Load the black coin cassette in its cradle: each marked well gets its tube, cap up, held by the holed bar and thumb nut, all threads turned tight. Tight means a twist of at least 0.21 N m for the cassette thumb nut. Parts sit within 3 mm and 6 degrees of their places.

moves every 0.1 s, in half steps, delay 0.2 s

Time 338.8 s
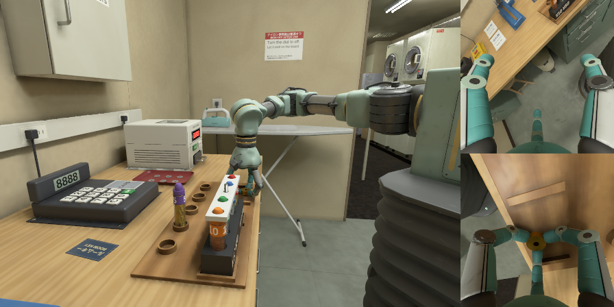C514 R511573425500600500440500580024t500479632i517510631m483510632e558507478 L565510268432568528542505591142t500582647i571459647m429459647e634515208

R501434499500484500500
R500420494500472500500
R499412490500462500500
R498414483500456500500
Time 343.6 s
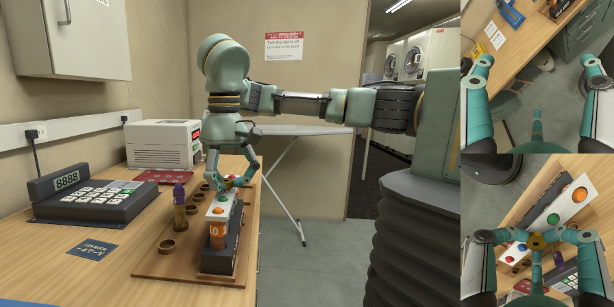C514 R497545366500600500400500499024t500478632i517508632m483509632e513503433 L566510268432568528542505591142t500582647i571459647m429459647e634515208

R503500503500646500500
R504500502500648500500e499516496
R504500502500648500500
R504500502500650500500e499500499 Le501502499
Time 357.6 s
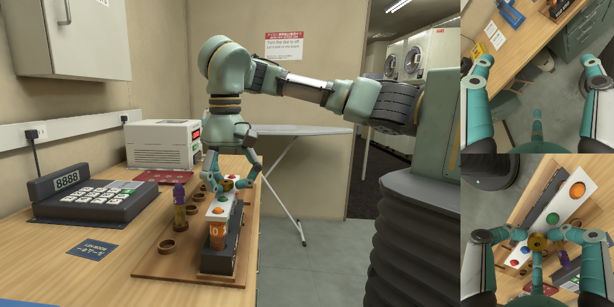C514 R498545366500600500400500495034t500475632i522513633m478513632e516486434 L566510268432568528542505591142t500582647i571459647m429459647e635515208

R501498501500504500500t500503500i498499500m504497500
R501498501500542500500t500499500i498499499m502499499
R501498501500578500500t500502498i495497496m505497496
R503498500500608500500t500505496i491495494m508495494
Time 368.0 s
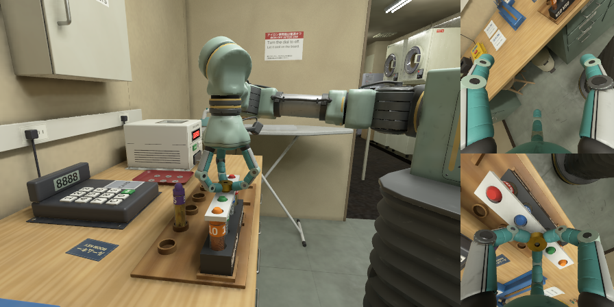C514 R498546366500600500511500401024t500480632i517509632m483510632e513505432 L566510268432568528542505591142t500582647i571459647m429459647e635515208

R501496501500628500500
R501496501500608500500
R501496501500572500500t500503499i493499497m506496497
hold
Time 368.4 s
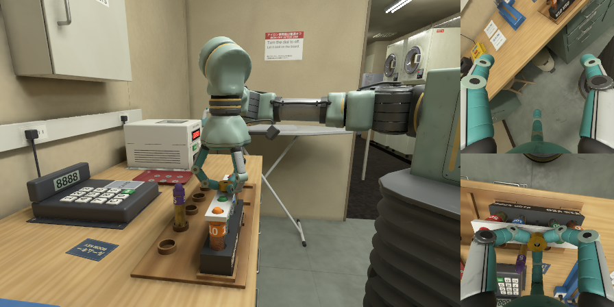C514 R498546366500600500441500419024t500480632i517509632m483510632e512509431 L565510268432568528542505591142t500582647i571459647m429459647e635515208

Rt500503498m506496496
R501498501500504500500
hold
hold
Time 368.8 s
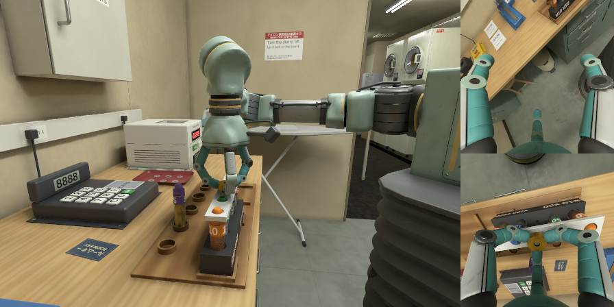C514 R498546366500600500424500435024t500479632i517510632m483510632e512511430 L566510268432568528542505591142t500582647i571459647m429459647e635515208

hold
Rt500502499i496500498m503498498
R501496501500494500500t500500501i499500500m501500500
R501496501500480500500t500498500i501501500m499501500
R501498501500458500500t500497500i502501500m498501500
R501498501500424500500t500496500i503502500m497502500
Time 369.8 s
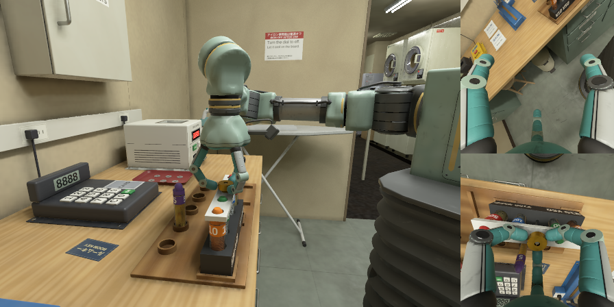C514 R497546366500600501457501410033t500475632i521512633m479512633e512509431 L565510268432568528542505591142t500582647i571459647m429459647e635515208

R503498500500354500500
R501498501500354500500
R501498501499354499500
R501496501500356500500
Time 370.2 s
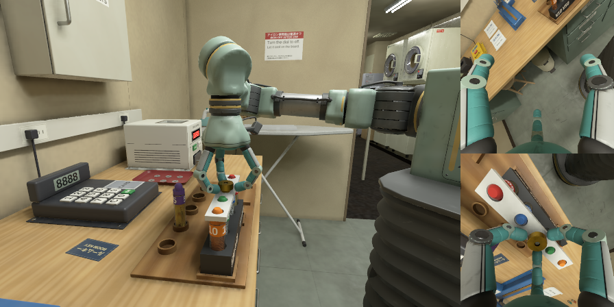C514 R498546366500600500533500406036t500474632i522513633m478513633e513504432 L566510268432568528542505591142t500582647i571459647m429459647e635515208

R501496501500356500500
R503496500500356500500
R503498500500354500500
R503498500500354500500
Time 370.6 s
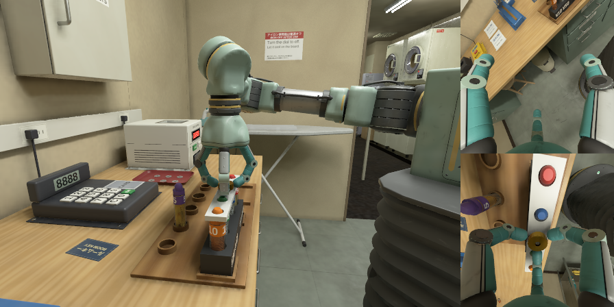C514 R497546366500600500590500457036t500474632i522513633m478513633e513500433 L565510268432568528542505591142t500582647i571459647m429459647e635515208

R501498501500354500500
R503498503500354500500
R501496501500356500500
R501498501500356500500
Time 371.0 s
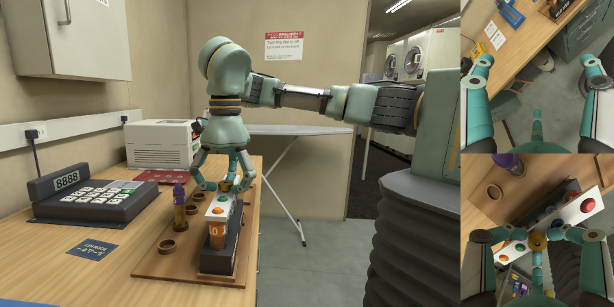C514 R497546366500600500594500534036t500474632i522513633m478513633e514497434 L565510268432568528542505591142t500582647i571459647m429459647e635515208

R501496501500358500500t500505500i496498500m504498500
R503498500500376500500t500506500
R503496500500402500500i496498500m504498500
R503498500t500503500i495497500m504497500
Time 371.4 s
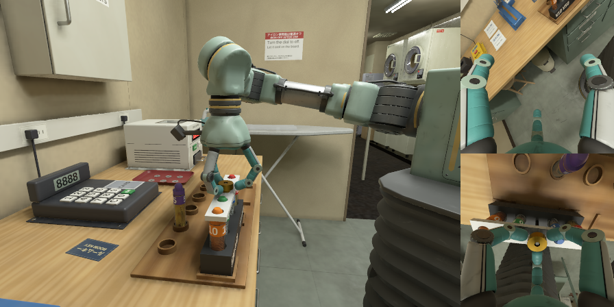C514 R497546366500600500542500591032t500477632i521512633m479512633e515493434 L566510268432568528542505591142t500582647i571459647m429459647e635515208

R501498501500480500500t500498500i499500500m504497500
R501498501500524500500t500500499i497498498m503498498
R501498501500560500500t500506496i491494493m510495493
R501498501499596501500t500510495i487492491m512494491
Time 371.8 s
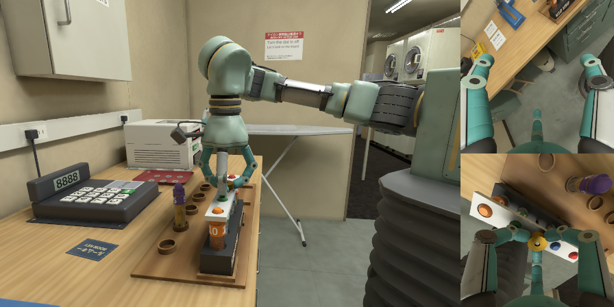C514 R498546366500600500512500599026t500478633i518511633m482510633e515492434 L565510268432568528542505591142t500582647i571459647m429459647e635515208

R503498500499622501500t500508496i487494492
R503496500499638501500i488495493
R503496500500646500500m511493493
R501496501500648500500t500508495i486494491m512492491
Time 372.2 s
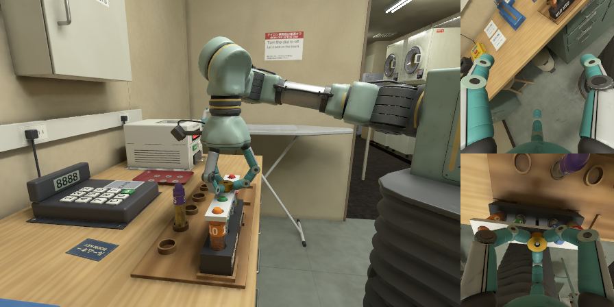C514 R497546366500600500558500581023t500480631i518509632m483510632e515494434 L565510268432568528542505591142t500582647i571459647m429459647e635515208

R501496501500648500500t500510494i485493490m514491490
R503496500500648500500t500511493i483492488m516490488
R503496500500648500500
R503496500500650500500i483492489
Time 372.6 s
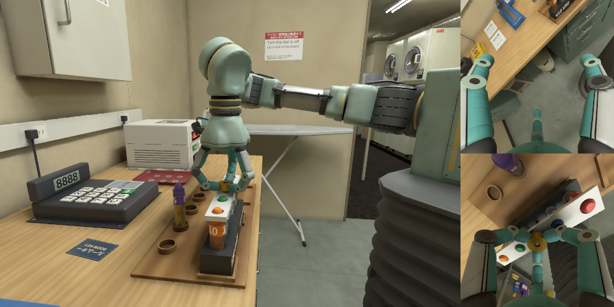C514 R497546366500600500599500515023t500480632i517509632m483510632e514497434 L565510268432568528542505591142t500582647i571459647m429459647e635515208

R503496500500648500500m515490489
R503496500500648500500t500510494i485494490m513490490
R503496500499646499500t500507496i488496493m510492493
R501496501499632499500
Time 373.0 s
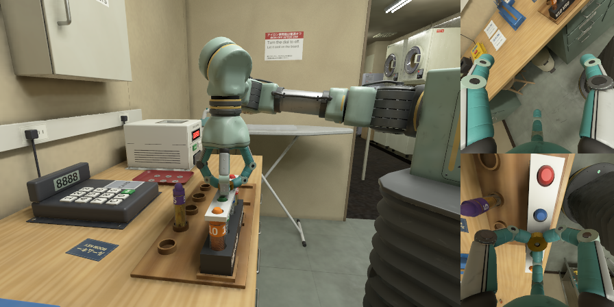C514 R498546366500600500579501439023t500480631i517509632m484510632e513501433 L565510268432568528542505591142t500582647i571459647m429459647e635515208

R501496501500610500500
R501496501500574500500t500508495i485496491m512491491
Rt500510494i483496490m513489490
Rt500511493i481496488m513487488
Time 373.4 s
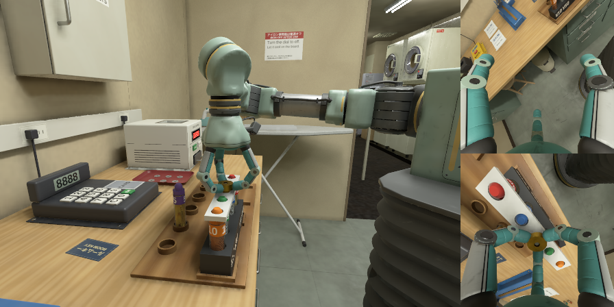C514 R498546366500600500521500402023t500480631i518507632m484511632e513505433 L566510268432568528542505591142t500582647i571459647m429459647e635515208

Rm513486488
hold
hold
hold
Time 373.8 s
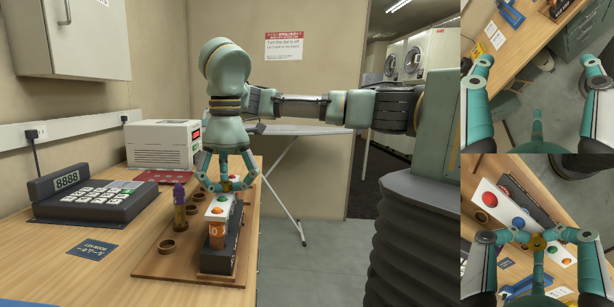C514 R498546366500600500511500401023t500481631i518507632m485512632e513506432 L566510268432568528542505591142t500582647i571459647m429459647e635515208

Ri481497488m512485488
hold
R500494500
hold
Ri480498489m512484488
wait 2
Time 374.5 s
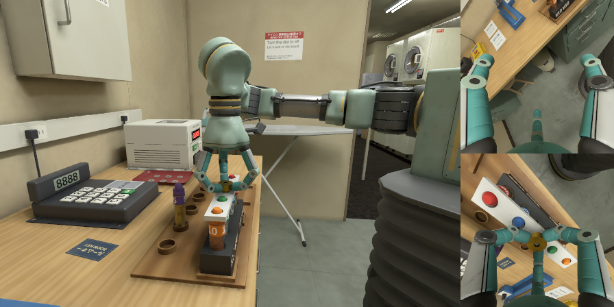C514 R498546366500600500511500401023t500481631i518507632m484511632e512506432 L566510268432568528542505591142t500582647i571459647m429459647e635515208

R501494501500536500500
R501494501500570500500
R501494501500590500500
R503494500499586501500
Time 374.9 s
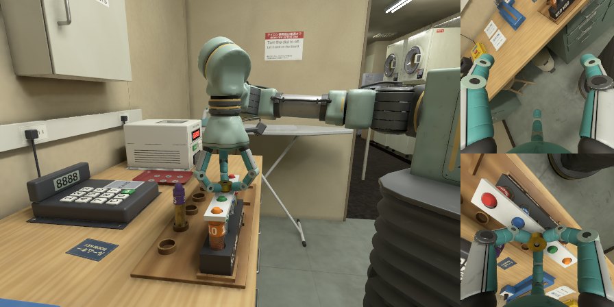C514 R497546366500600500504500400023t500481631i517508632m484511632e512506432 L565510268432568528542505591142t500582647i571459647m429459647e635515208

R501494501499560501500i483495489m511483488
hold
hold
hold
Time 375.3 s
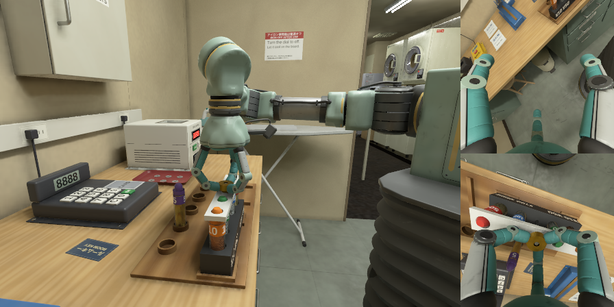C514 R498546366500600500463500407022t500480632i515511632m485510632e512508431 L565510268432568528542505591142t500582647i571459647m429459647e635515208

hold
Rt500509495i488495492m510489491
R501492501t500503499i495498498m503495498
Rt500499500i501500500m499500500
R503490503t500498500i501501500m498501500
R503480503t500497499i502502499m497501499
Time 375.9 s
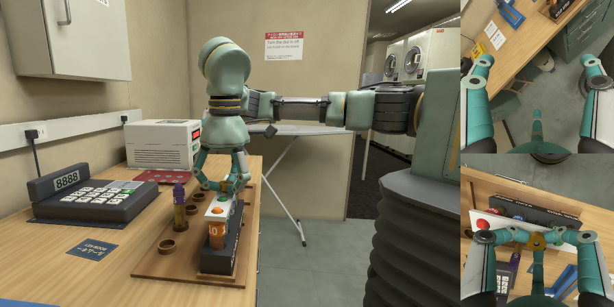C514 R497546366500600500460500408023t500479632i516510632m485511632e512508431 L566510268432568528542505591142t500582647i571459647m429459647e635515208

R503466503t500501499i499500499m500499499
R501444501t500496500i504502500m495502500
R500428500500498503500t500490502i511506503m488506503
R501428499498494515500t500487507i514507507m485507507
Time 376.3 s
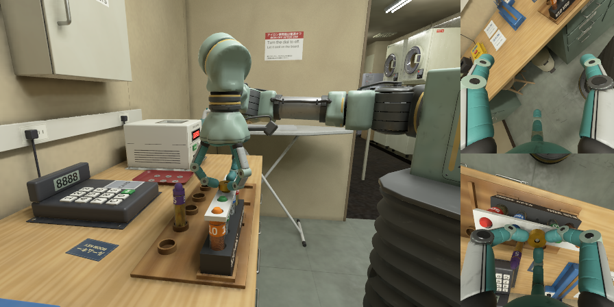C514 R497544366500600500460500409028t500477632i518512632m483512632e512507431 L565510268432568528542505591142t500582647i571459647m429459647e635515208

R501440499497488530500t500489507
R503454500495484539500i506503504
R501460501495482545500t500497502
R501460501494480546500t500499501m499500501
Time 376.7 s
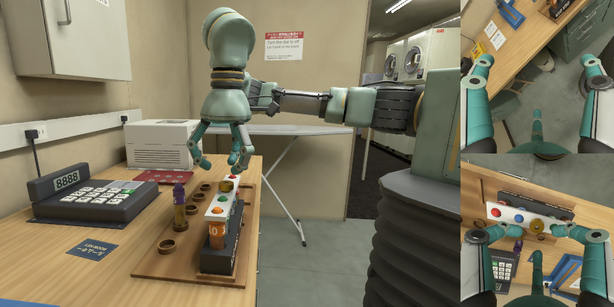C514 R497533366494600499462497408055t500464638i530518638m470518638e512500431 L565510268432568528542505591142t500582647i571459647m429459647e635515208

R501462501494480546500t500499501
R503460500494480546500t500501500
R501462501494482546500t500500499
R501462501494482546500
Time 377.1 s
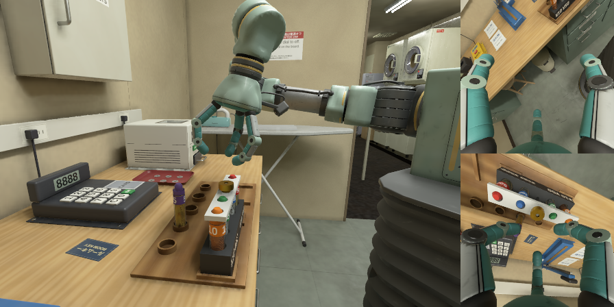C514 R496527366470595494474486404060t500462640i532519639m467519639e514498434 L566510268432568528542505591142t500582647i571459647m429459647e635515208

R500464500494482544500
R500468500494484538500
R500476500496488528500
R501484501498492518500
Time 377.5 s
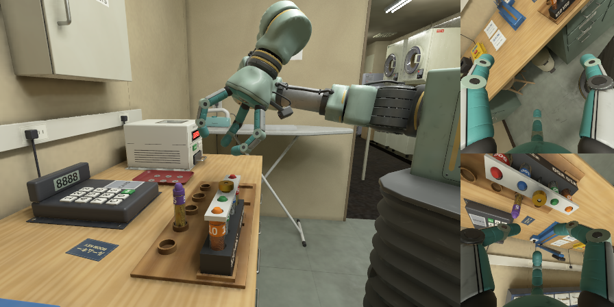C514 R496521366448584487488478403060t500462639i532519639m467519640e516496438 L566510268432568528542505591142t500582647i571459647m429459647e635515208

hold
hold
hold
hold
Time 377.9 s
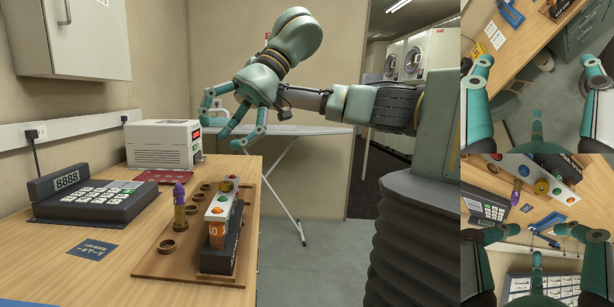C514 R495518366438577482497475403060t500462639i532519639m467519640e518496440 L566510268432568528542505591142t500582647i571459647m429459647e635515208

hold
hold
R503500500
hold
hold
R501500501
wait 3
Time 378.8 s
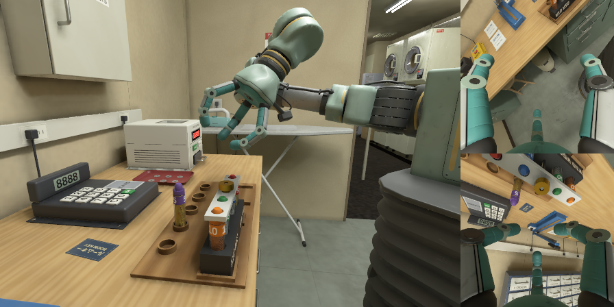C514 R495519365438577482497475403060t500462639i532519639m467519640e518496440 L566510268432568528542505591142t500582647i571459647m429459647e634515208

hold
hold
hold
hold
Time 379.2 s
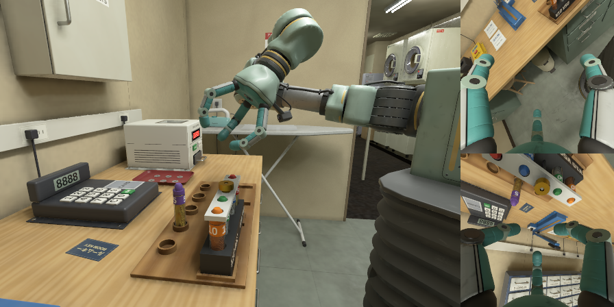C514 R495519366438577482497475403060t500462639i532519639m467519640e518497441 L566510268432568528542505591142t500582647i571459647m429459647e634515208

hold
hold
hold
hold
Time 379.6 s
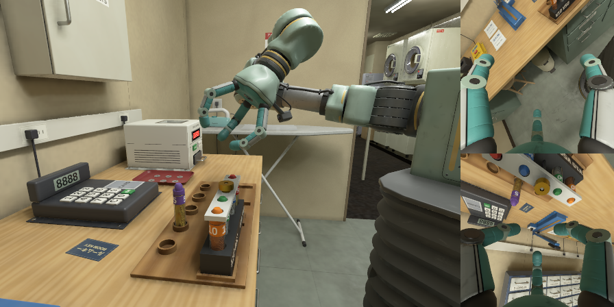C514 R495519366438577482497475403060t500462639i532519639m467519640e518497441 L566510268432568528542505591142t500582647i571459647m429459647e635515208

done
